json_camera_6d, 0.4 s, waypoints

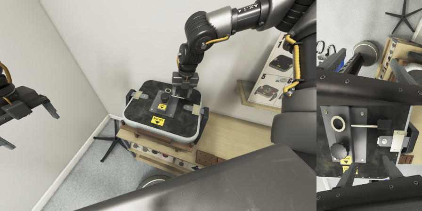R 119 -57 548, 0 63 77, 100 5 -4, 65. L -387 72 331, -9 74 66, 34 -60 72, 110. Base. Head -15 50. Camera 752, 0 -64 -77
{"right": {"position": [0.119, -0.057, 0.548], "rotation": [0.062, -0.772, 0.633, 0.998, 0.048, -0.039], "gripper": 0.065}, "left": {"position": [-0.387, 0.072, 0.331], "rotation": [-0.937, -0.288, 0.197, 0.338, -0.604, 0.722], "gripper": 0.110}, "base": [0.000, 0.000, 0.000], "head": [-0.262, 0.872]}

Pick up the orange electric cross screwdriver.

{"right": {"position": [0.119, -0.056, 0.548], "rotation": [0.064, -0.772, 0.633, 0.998, 0.050, -0.039], "gripper": 0.065}, "left": {"position": [-0.387, 0.071, 0.331], "rotation": [-0.937, -0.289, 0.197, 0.338, -0.604, 0.722], "gripper": 0.110}, "base": [0.000, 0.000, -0.062], "head": [-0.262, 0.872]}
